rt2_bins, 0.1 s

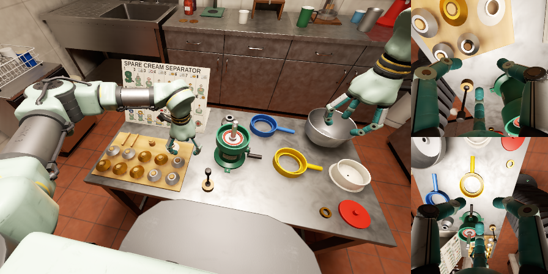R 504 -300 1069, 0 0 -100, -89 45 0, 53, tips 0 -35 147, 30 17 146, -30 18 147. L 471 161 879, 0 0 -100, 98 17 0, 68, tips 0 42 147, 37 -20 146, -36 -21 147. Base. Head 11 50. Camera 102 14 1410, 63 12 -77, 19 -98 0

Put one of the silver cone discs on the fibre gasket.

0 128 128 128 128 128 128 159 128 128 128 128 128 128 128 128 128 125 134 120 128 128 129 133 128 128 128 128 128 128 128 128 128 128 128 128 128 128
